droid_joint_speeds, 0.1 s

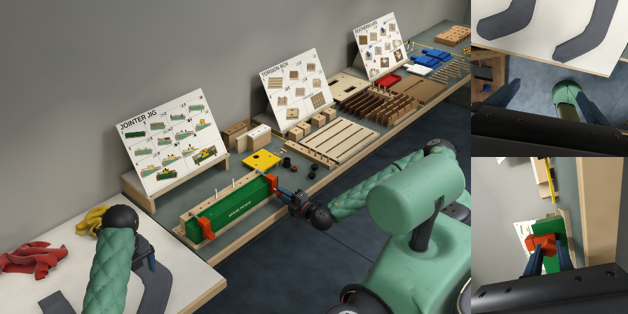R joints 69 65 -103 127 -37 -70 -158, 733 -300 51, 100 0 3, 3 0 -100, 26. L joints 102 78 -85 121 101 -103 45, 599 450 274, 0 0 -100, 0 -100 0, 110. Torso joints 632. Base. Camera -220 821 1264, 60 -56 -58, -69 -72 -3

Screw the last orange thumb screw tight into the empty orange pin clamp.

[-0.21, 0.02, 0.26, 0.01, 0.04, 0.05, 1.01, 0.89, 0.00, 0.00, 0.00, 0.00, 0.00, 0.00, 0.00, 0.00, 0.000, 0.000, 0.000, 0.00]
